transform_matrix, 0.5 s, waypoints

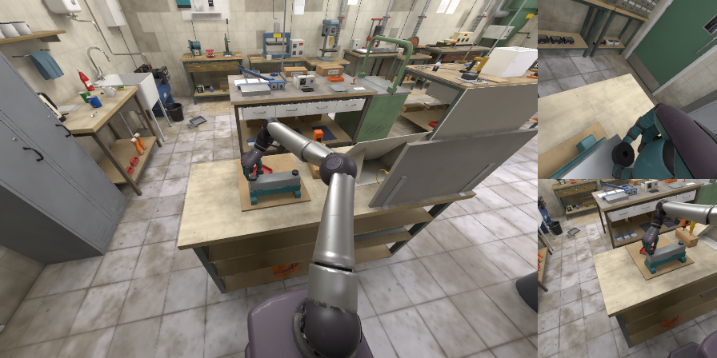R 620 97 149, 0 0 -100, -44 90 0, 15, tips 14 24 124, 16 65 125, 6 44 70, -10 40 62, -21 40 56. Base. Camera 24 138 709, 71 -14 -69, -19 -98 0
matrix: -0.900 -0.437 -0.003 0.620 -0.437 0.900 -0.001 0.097 0.003 0.000 -1.000 0.149; gripper: 0.015; thumb: 0.014 0.024 0.124; index: 0.016 0.065 0.125; middle: 0.006 0.044 0.070; ring: -0.010 0.040 0.062; little: -0.021 0.040 0.056
base: 0.000 0.000 0.000

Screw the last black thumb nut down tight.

matrix: -0.761 0.649 -0.004 0.621 0.649 0.761 -0.002 0.097 0.002 -0.004 -1.000 0.149; gripper: 0.001; thumb: 0.016 0.036 0.122; index: 0.017 0.054 0.122; middle: 0.006 0.044 0.064; ring: -0.010 0.042 0.057; little: -0.021 0.041 0.052
